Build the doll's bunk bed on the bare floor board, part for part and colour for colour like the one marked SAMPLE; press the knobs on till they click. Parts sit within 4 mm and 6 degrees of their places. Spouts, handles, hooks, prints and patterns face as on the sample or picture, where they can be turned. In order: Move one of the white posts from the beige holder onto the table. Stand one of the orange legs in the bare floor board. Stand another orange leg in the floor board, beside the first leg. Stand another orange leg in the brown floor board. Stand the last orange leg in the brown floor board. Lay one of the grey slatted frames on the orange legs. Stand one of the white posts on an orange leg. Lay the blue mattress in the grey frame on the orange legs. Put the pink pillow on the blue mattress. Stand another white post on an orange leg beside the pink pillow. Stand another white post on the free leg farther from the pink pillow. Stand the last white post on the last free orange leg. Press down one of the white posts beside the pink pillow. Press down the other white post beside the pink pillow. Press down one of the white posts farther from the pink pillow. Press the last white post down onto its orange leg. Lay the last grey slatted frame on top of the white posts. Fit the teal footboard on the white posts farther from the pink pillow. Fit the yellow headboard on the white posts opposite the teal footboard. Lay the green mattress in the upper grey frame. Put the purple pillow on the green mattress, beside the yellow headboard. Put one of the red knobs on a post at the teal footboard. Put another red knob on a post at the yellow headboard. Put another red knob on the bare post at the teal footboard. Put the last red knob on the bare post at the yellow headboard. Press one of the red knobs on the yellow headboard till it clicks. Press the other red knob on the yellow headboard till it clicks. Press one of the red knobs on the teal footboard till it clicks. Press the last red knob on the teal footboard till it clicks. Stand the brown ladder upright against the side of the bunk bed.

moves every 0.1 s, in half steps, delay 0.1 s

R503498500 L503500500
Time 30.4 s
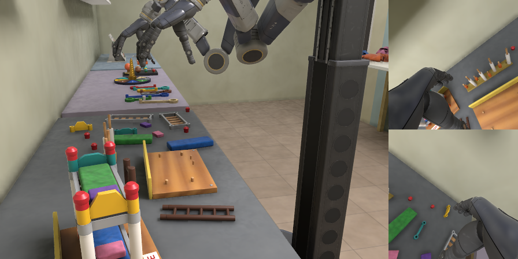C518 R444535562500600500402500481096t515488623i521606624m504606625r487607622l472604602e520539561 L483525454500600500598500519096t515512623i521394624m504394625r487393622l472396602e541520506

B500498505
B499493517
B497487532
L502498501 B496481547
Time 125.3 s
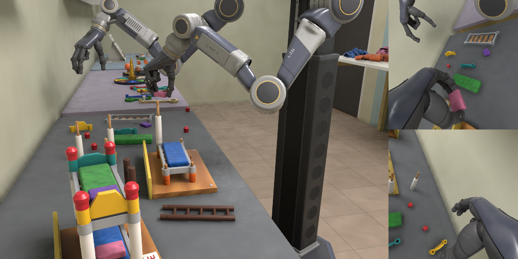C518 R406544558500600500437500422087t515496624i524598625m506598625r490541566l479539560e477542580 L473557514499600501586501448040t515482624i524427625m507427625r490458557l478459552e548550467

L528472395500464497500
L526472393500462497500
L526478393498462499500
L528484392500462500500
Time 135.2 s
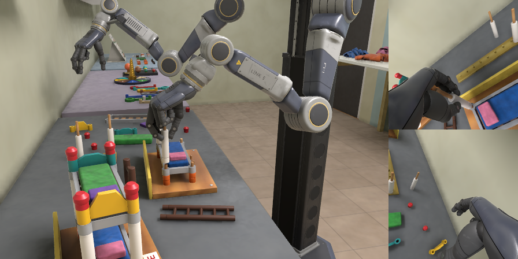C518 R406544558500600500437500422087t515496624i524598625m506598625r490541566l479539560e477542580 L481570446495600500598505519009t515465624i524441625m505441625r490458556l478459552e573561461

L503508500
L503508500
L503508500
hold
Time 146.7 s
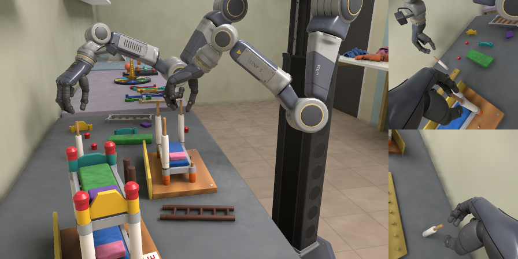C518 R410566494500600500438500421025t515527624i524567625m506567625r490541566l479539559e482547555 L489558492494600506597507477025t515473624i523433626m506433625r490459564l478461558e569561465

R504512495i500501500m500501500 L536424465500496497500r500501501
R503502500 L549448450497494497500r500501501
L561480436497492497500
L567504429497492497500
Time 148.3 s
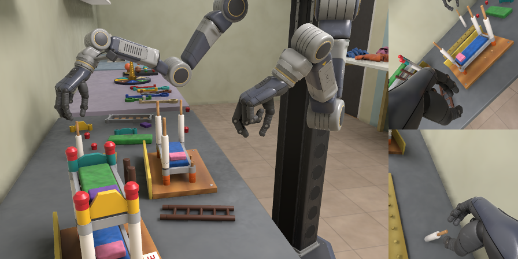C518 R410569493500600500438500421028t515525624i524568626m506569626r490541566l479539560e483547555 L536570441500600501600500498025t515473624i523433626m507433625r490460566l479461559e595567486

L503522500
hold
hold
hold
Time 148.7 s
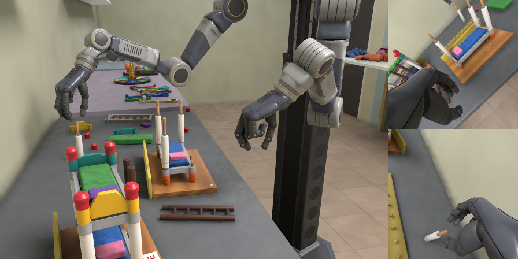C518 R410569493500600500438500421028t515525624i524568626m506569626r490541566l479539560e483547555 L536574441500600500600500498025t515473624i523433626m507433625r490460566l479461559e595567489

hold
hold
R500498503 L500498503
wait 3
R503514500
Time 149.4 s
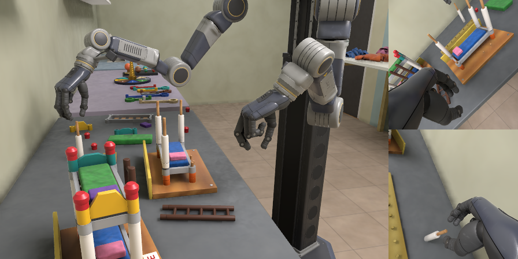C518 R409569493500600500438500421028t515525624i524568626m506569626r490541566l479539560e483547555 L536574441500600500600500498025t515473624i523433626m507433625r490460566l479461559e595567489

R504532501
R504550501
R503558500
R503556500503500500500e509508508
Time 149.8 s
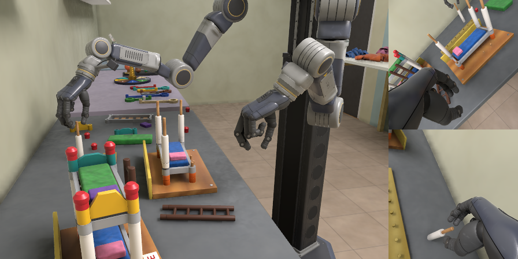C518 R410577493500600500438500421028t515525624i524568626m506569626r490541566l479539560e485549556 L536574441500600500600500498025t515473624i523433626m507433625r490460566l479461559e595567489

R503548500
R502538501500500500500
R503528503
R502512501
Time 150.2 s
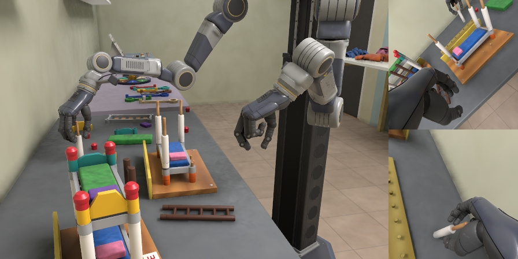C518 R410587493500600501438501421028t515525624i524568626m506569626r490541566l479539560e487551557 L536574441500600500600500498025t515473624i523433626m507433625r490460566l479461559e595567489

R502502501
hold
Rt500503500i500495500m500495500
Rt500511500i500489500m500488500
Rt500504499i500497499m500497499
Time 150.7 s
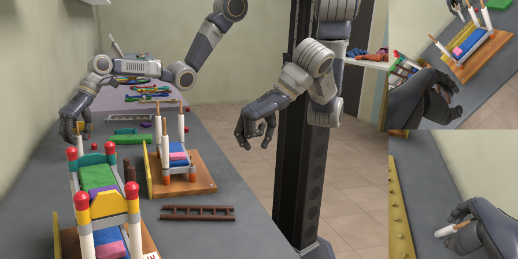C518 R410588493500600501438501421021t515528624i524564626m506564626r490541566l479539560e487551557 L536574441500600500600500498025t515473624i523433626m507433625r490460566l479461559e595567489

Rt500501500i500497499m500497499
Rt500499500i500498500m500498500
Rt501508499i499493500m500493499r500500499l500500499
Rt501516496i499491498m500491497r500500497l500500497
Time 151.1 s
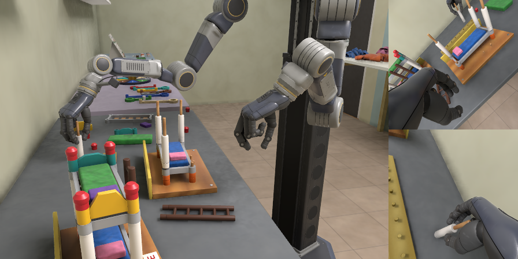C518 R410588493500600501438501421016t515530624i524561625m506561625r490541566l479539560e487551557 L536574441500600500600500498025t515473624i523433626m507433625r490460566l479461559e595567489

Rt500499500i500499500m500499500r500499500l499500500
Rt500505499i500497499m500496499
Rt501513496i499494498m499493497r500500498l500501499
R502496501t502519494i498491497m499491496
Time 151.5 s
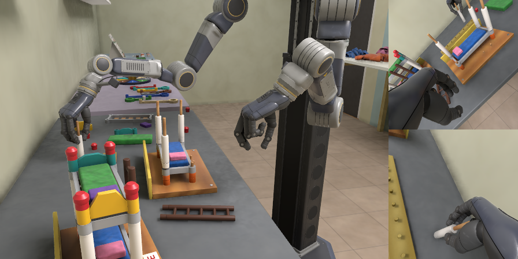C518 R410588493500600501438501421011t515532624i524558625m506558625r490540565l478539559e487551557 L536574441500600500600500498025t515473624i523433626m507433625r490460566l479461559e595567489

R503482500l501501497
R504468498t501518494i498491497m500490496r500500497l501501498
R519464493500498500500l501501498
R538466483r500500497l500500498
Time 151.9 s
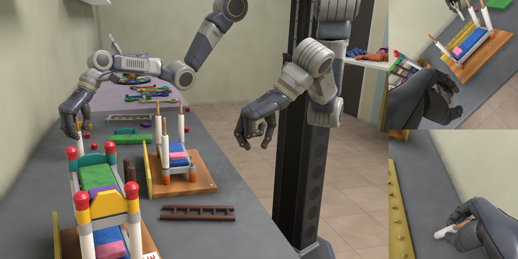C518 R411583493500600500439500421009t516533624i523557625m506558625r491540561l479540555e487551557 L536574441500600500600500498025t515473624i523433626m507433625r490460566l479461559e595567489

R560466470500496500500r500500497l500500498
R577464461499494502500
R588464457499494502500m499490495r499501498l500501498
R589464458500494500500
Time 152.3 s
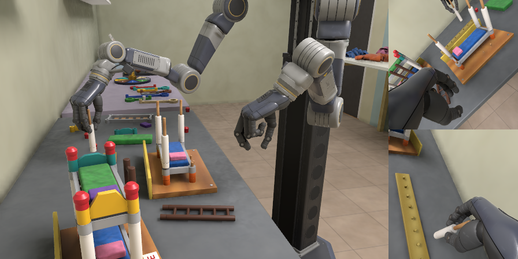C518 R427575485499600500441499419009t515533624i523557625m506558625r490540558l479541553e493555556 L536574441500600500600500498025t515473624i523433626m507433625r490460566l479461559e595567489

R588464457500494500500
R588462457498494499500r500501499l500501498
R588462457498494499500
R588464457500494500500
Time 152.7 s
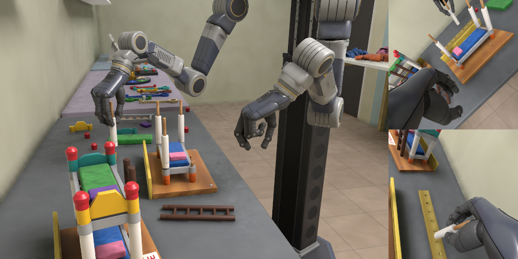C518 R443569476499600499445499417009t515533624i523557625m506558625r490541557l478542551e496556554 L536574441500600500600500498025t515473624i523433626m507433625r490460566l479461559e595567489

R588464457500494500500r500501499
R588462457500492500500
R588462457498492499500
R588462457498494499500
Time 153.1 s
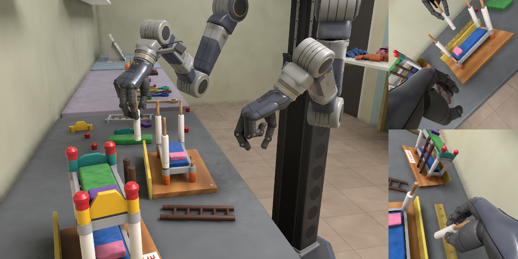C518 R465560465499600499449498414009t515533624i523557625m506558625r490542556l478542551e498555547 L536574441500600500600500498025t515473624i523433626m507433625r490460566l479461559e595567489

R588464457499494502500
R588464457499494502500
R589472458498494499500
R585484460498494499500
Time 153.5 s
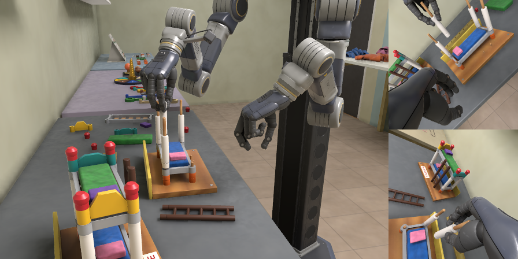C518 R484553456499600498453497412009t515533624i523557625m506558625r490542556l478542551e500553539 L536574441500600500600500498025t515473624i523433626m507433625r490460566l479461559e595567489

R571510467500494500500e510496482
R554532475500496500500
R534550485
R521560491
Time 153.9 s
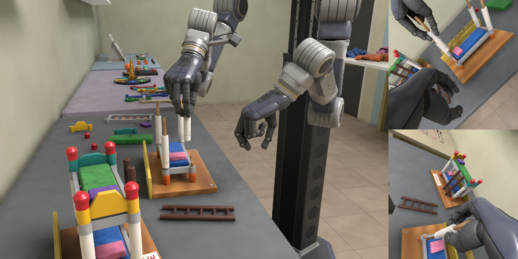C518 R496558450499600498456497410009t515533624i523557625m506558625r490542556l478542551e503554537 L536574441500600500600500498025t515473624i523433626m507433625r490460566l479461559e595567489

R510554498t500519494r500501500
R503540503
R500524503
R500510503
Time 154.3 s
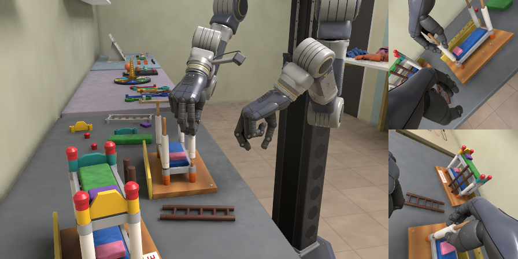C518 R497568449499600498456497410009t515533624i523557625m506558625r490543556l478542551e506557541 L536574441500600500600500498025t515473624i523433626m507433625r490460566l479461559e595567489

hold
hold
hold
R500500500501500498500
R500504497503500497500
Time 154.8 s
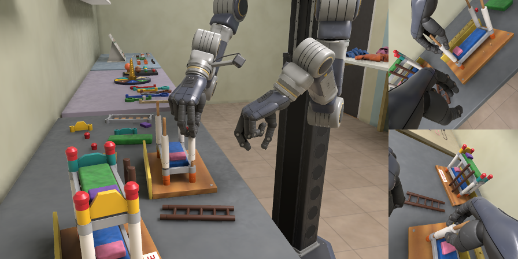C518 R497568449499600498456498410009t515533624i523557625m506558625r490543556l478542551e506557541 L536574441500600500600500498025t515473624i523433626m507433625r490460566l479461559e595567489

R500506500
R502506501
R500506503
R500508503
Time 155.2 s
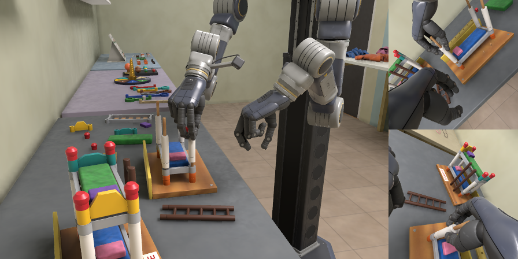C518 R497570449500600499456499410009t515533624i523557625m506558625r490543556l478542551e506557541 L536574441500600500600500498025t515473624i523433626m507433625r490460566l479461559e595567489

R500508503
R502508501
hold
hold
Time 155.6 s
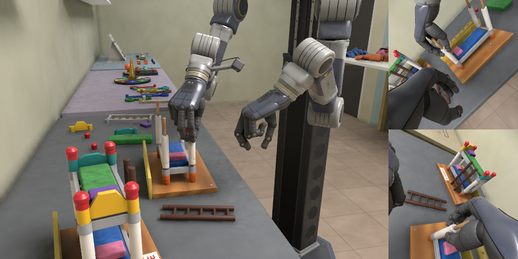C518 R497571449500600499456499410009t515533624i523557625m506558625r490543556l478542551e507557542 L536574441500600500600500498025t515473624i523433626m507433625r490460566l479461559e595567489

hold
R500510503
R500518503t500514495i499494498m500493497
R500512503t500505499i500498499m500497499
R500502503t500499500i500501500m500501500
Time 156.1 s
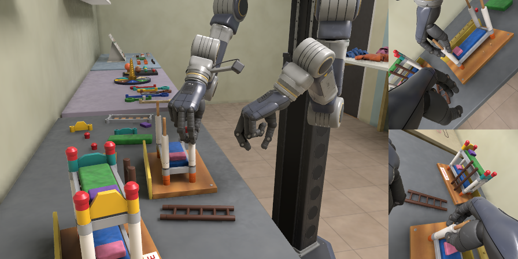C518 R497573449500600498456499410009t515533624i523557625m506558625r490543556l478542551e507558542 L536574441500600500600500498025t515473624i523433626m507433625r490460566l479461559e595567489

R502500501t500498500i500502500m500502500
R502498501t500497500i500504500m500503500
R502486501t500496500i500504500m500504500
R502472504t500494500i500507500m500507500r500498503l500498504
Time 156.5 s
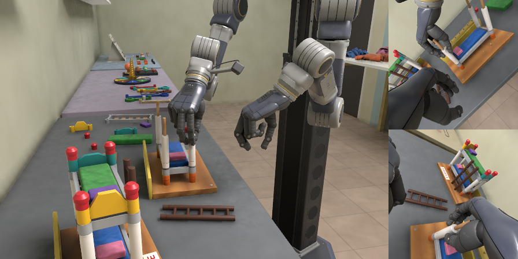C518 R497572449500600499456499410015t515530624i523560625m506561625r490543556l478542551e507557542 L536574441500600500600500498025t515473624i523433626m507433625r490460566l479461559e595567488

R500452503t500497500r500499503l500499503
R500436503i500504500r500498507l501498506
R502430501r500500504l500499503
R502432501r500499503l500500503
